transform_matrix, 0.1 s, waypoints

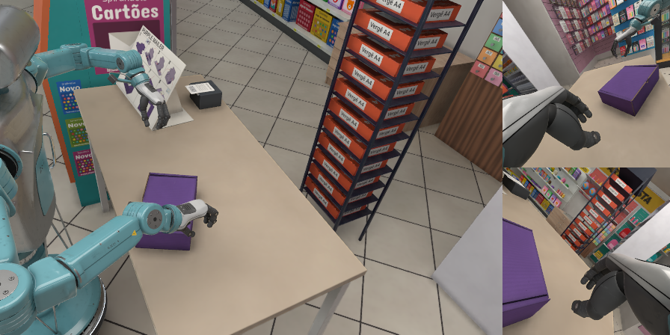R 544 -303 137, 29 12 -95, 88 36 31, 34, tips 15 22 124, 21 71 126, 4 71 125. L 482 153 163, -8 -33 -94, -77 62 -15, 30, tips 15 -25 125, 21 -69 126, 4 -69 126. Base. Camera 381 -921 897, 32 70 -64, 94 -31 13
right matrix: -0.382 0.879 0.286 0.544 0.924 0.362 0.120 -0.303 0.002 0.310 -0.951 0.137; gripper: 0.034; thumb: 0.015 0.022 0.124; index: 0.021 0.071 0.126; middle: 0.004 0.071 0.125
left matrix: -0.629 -0.773 -0.082 0.482 -0.716 0.617 -0.325 0.153 0.302 -0.146 -0.942 0.163; gripper: 0.030; thumb: 0.015 -0.025 0.125; index: 0.021 -0.069 0.126; middle: 0.004 -0.069 0.126
base: 0.000 0.000 0.000

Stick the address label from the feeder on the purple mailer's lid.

right matrix: -0.378 0.879 0.290 0.544 0.926 0.360 0.115 -0.303 -0.003 0.312 -0.950 0.138; index: 0.021 0.071 0.125; middle: 0.004 0.072 0.125
left matrix: -0.626 -0.775 -0.086 0.482 -0.717 0.616 -0.327 0.153 0.306 -0.143 -0.941 0.163; gripper: 0.029; middle: 0.004 -0.070 0.126
base: 0.022 0.019 0.169
